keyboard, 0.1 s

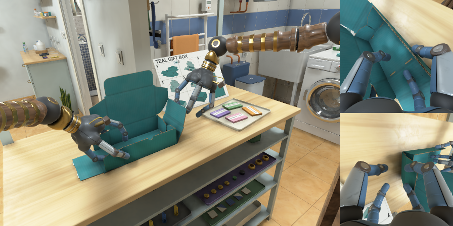R 65 406 852, -44 86 -27, -88 -37 29, 69, tips 0 -45 179, 44 0 179, 0 44 179, -44 0 179. L -214 470 687, 57 73 38, 54 1 -84, 144, tips 0 69 179, 35 0 179, 0 -94 181, -43 1 179. Base. Camera 1377, -2 44 90, 100 4 0

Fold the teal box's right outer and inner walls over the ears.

R> a9 r2 w1 q1 index 0 1 1 L> x15
